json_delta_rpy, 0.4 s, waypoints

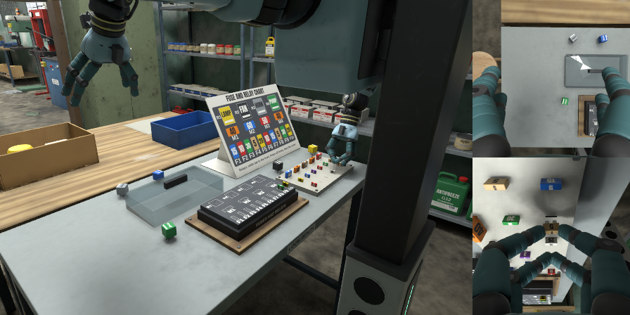R 191 -400 53, 0 37 -93, -100 0 0, 11, tips 18 -13 129, 19 14 130, -19 5 127, -19 -4 127. L 436 293 368, 45 0 -89, 0 -100 0, 112, tips 19 66 131, 19 -66 131, -19 -66 131, -19 66 131. Base. Camera -220 600 491, 62 -69 -38, -74 -67 0

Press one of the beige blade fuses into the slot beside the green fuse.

{"right": {"position": {"x": 5.0, "y": 56.5, "z": 57.4}, "rotation": {"roll": 0.3, "pitch": 0.3, "yaw": 0.0}, "grip": 0.00, "thumb": {"thumb_x": 0.6, "thumb_y": 33.1, "thumb_z": -22.7}, "index": {"index_x": 0.0, "index_y": -47.4, "index_z": -43.4}, "middle": {"middle_x": 0.0, "middle_y": -37.3, "middle_z": -36.4}, "ring": {"ring_x": 0.0, "ring_y": 37.5, "ring_z": -36.7}}, "left": {"position": {"x": -0.4, "y": 0.3, "z": 0.1}, "rotation": {"roll": -0.1, "pitch": 0.0, "yaw": 0.0}}, "base": {"forward": -0.1, "left": -0.2, "turn_left": 0.0}}
